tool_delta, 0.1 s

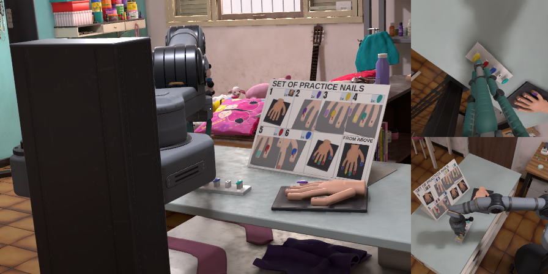R -55 504 1815, -2 100 -3, 54 3 84, 23. Base. Camera 577, -1 23 97, 100 7 0

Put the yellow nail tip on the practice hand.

R519497507500499490500 B500500500
